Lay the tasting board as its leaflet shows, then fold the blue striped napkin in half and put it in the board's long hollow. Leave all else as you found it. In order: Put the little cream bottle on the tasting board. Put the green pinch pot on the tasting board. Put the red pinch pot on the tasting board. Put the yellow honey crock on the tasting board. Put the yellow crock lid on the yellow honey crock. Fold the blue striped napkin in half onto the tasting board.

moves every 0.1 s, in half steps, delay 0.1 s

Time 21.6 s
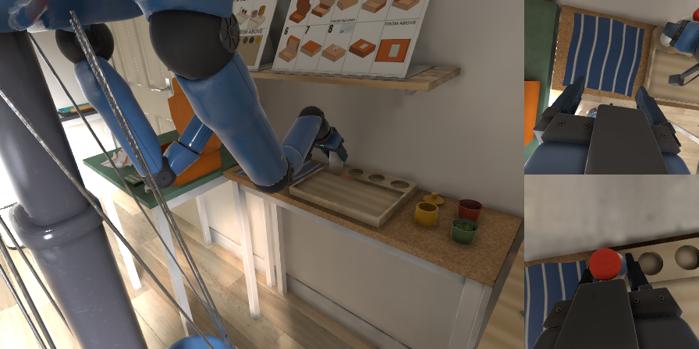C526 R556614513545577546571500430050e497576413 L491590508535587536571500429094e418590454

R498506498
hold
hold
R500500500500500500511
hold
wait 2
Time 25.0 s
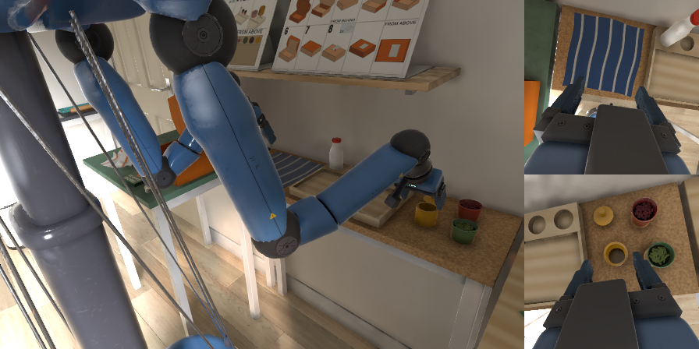C526 R595611422541581543572500430075e499589374 L491590508535587536571500429094e418590454

R553504415498502502503
R543502432
R531500453498500500500
R515500475
hold
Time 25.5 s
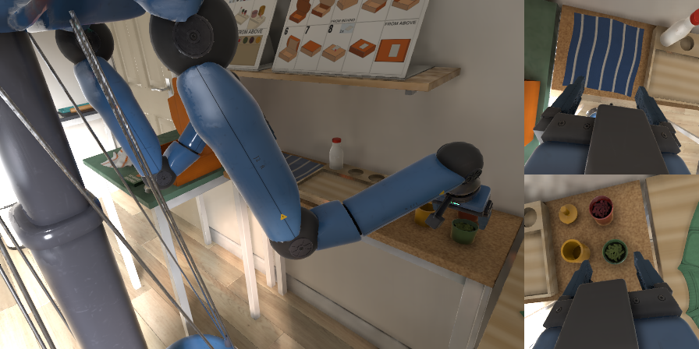C526 R606612406540582542572500430078e506587370 L491590508535587536571500429094e418590454

R500500500
hold
hold
hold
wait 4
R509516507
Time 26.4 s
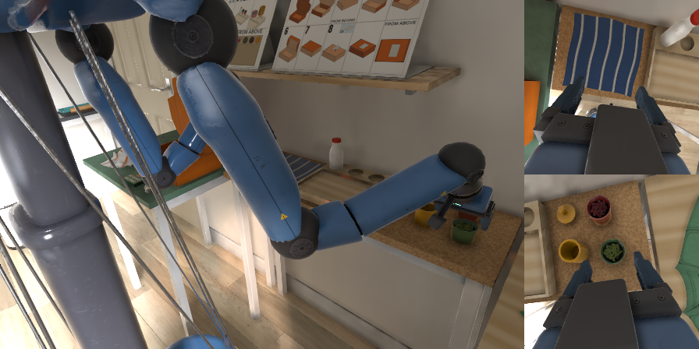C526 R606612406540582541572500430078e506587370 L491590508535587536571500429094e418590454

R519530514
R518534516
R516532516
R515528514
R513524513
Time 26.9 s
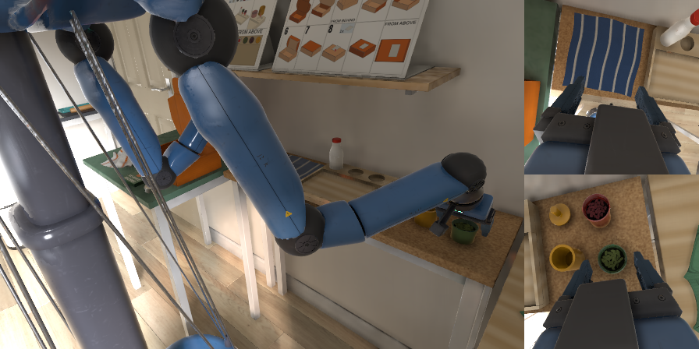C526 R610619409540582541572500430078e509586372 L491590508535587536571500429094e418590454

R505514509
hold
hold
R500498498500500500466
hold
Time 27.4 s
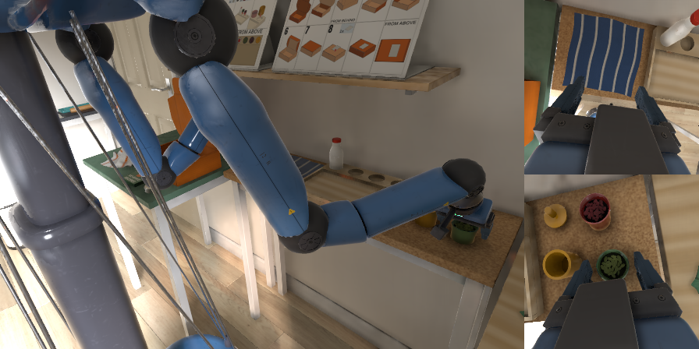C526 R611622411540582541572500430078e510585372 L491590508535587536571500429094e418590454

R500500500
hold
hold
hold
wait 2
R500478500
